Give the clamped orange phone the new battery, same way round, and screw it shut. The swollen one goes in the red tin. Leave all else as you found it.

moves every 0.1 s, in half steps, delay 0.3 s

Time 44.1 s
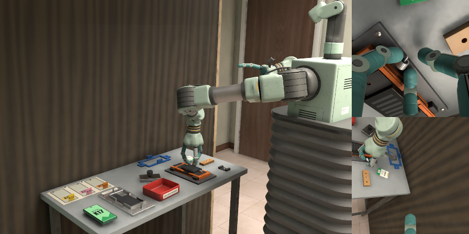C514 R586566679408532479473487596142t500418647i571541647m429541647e691594699 L521658646499600499574501567020t500517647i515491647m484491646e514569583

Lt500498498i495503497m505503497
L502498498t500495497i491505495m509505495
L502494500t500494497i490505495m510505495
L502490500t500495498i490504495
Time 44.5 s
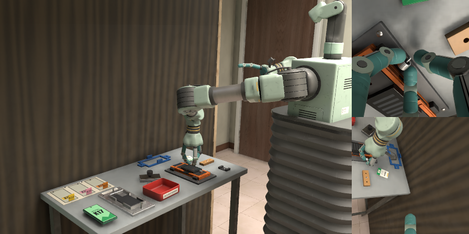C514 R586566679408532479473487596142t500418647i571541647m429541647e691594699 L521658646499600499574501567014t500514646i514493647m485492647e514569583

L502486500m509504496
L504484499t500501501i495499498m506502498
L504480499
L504478499t500501500i495500498
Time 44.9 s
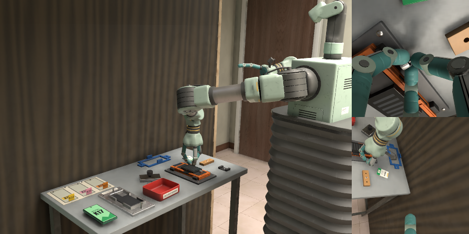C514 R586566679408532479473487596142t500418647i571541647m429541647e691594699 L521657646499600499574501567007t500509643i511497645m488494645e514569583

L504476499t500499499i493501497m506502497
L502480500t500498499i492502497m507502497
Lt500497499i491502496m508503496
hold
